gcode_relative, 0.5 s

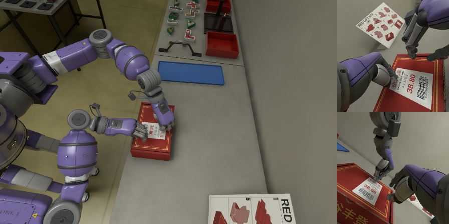R 534 109 920, 52 5 -85, 84 12 52, 22, tips 15 28 125, 21 65 126, 4 65 126, -13 65 121. L 609 176 885, 0 0 -100, -75 66 0, 0, tips 14 -43 123, 21 -50 125, 4 -49 124, -13 -51 122. Base. Camera 655 -163 1528, -4 55 -83, 98 16 6

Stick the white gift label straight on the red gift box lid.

T1 G91 G1 X27.4 Y-69.9 Z32.3 A-1.3 B14.3 C12.8 S21.5
T2 G91 G1 X-56.2 Y-3.1 Z-6.5 A0.0 B0.0 C0.0 S0.1
T2 M100 (thumb) -0.1 4.2 2.2
T2 M100 (index) 0.1 -2.2 0.9
